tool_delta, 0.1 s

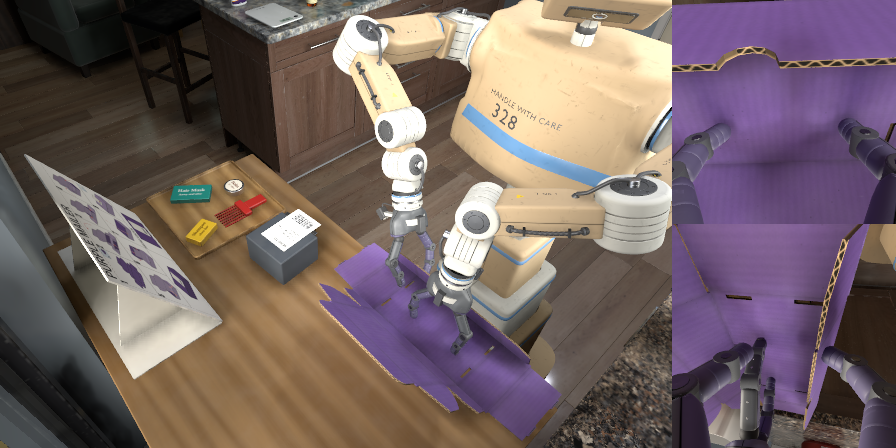R 165 769 620, 12 88 -46, 80 18 57, 56, tips 0 -34 146, 0 39 147. L 201 812 513, -11 99 -8, 66 1 -76, 90, tips 0 54 146, 0 -53 147. Base. Camera 830, 0 71 71, 100 -1 0

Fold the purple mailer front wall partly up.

R500495502501500501482i500485498 L502500511500500500501t500498500i500497501 B500500500
